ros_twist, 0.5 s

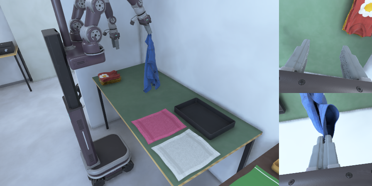R 517 -125 1328, 41 0 -91, -1 100 0, 3. L 344 161 1190, 1 0 -100, -1 100 0, 60. Base. Camera -218 -1279 1629, 40 76 -52, 86 -50 -7

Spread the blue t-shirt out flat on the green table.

right_twist: {linear: {x: -0.001, y: 0.002, z: 0.000}, angular: {x: -0.01, y: 0.00, z: 0.00}}
right_gripper: {position: 0.000}
left_twist: {linear: {x: 0.000, y: 0.001, z: 0.000}, angular: {x: -0.01, y: 0.00, z: 0.00}}
left_gripper: {position: 0.060}
cmd_vel: {linear: {x: 0.000, y: 0.002}, angular: {z: 0.000}}
